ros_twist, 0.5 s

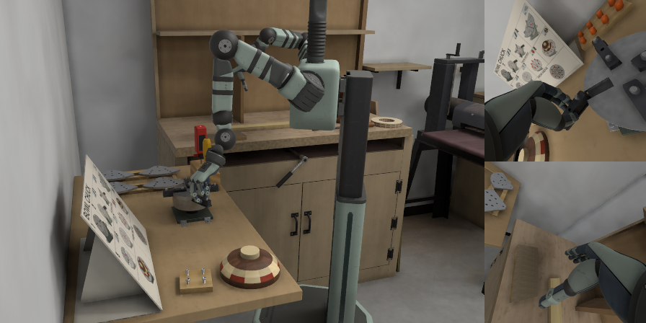R 416 -344 326, 0 -1 -100, 99 -17 1, 81, tips 13 -10 103, 18 89 104, 3 90 105, -11 90 102. L 370 401 97, -6 6 -100, -62 -78 -1, 11, tips 13 -26 104, 20 -50 106, 4 -49 105, -9 -36 47. Base. Camera -6 1654 654, 18 -93 -32, -98 -19 1

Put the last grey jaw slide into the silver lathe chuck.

right_twist: {linear: {x: 0.000, y: 0.001, z: 0.001}, angular: {x: 0.00, y: 0.00, z: 0.00}}
right_gripper: {position: 0.081}
right_thumb: {thumb_x: 0.000, thumb_y: 0.000, thumb_z: 0.000}
right_index: {index_x: 0.000, index_y: 0.000, index_z: 0.000}
right_middle: {middle_x: 0.000, middle_y: 0.000, middle_z: 0.000}
right_ring: {ring_x: 0.000, ring_y: 0.000, ring_z: 0.000}
left_twist: {linear: {x: 0.011, y: 0.003, z: -0.004}, angular: {x: -0.07, y: -0.01, z: -0.60}}
left_gripper: {position: 0.000}
left_thumb: {thumb_x: -0.002, thumb_y: 0.000, thumb_z: 0.001}
left_index: {index_x: 0.000, index_y: 0.000, index_z: 0.000}
left_middle: {middle_x: 0.000, middle_y: 0.000, middle_z: 0.000}
left_ring: {ring_x: 0.000, ring_y: 0.000, ring_z: 0.000}
cmd_vel: {linear: {x: 0.000, y: 0.000}, angular: {z: 0.000}}
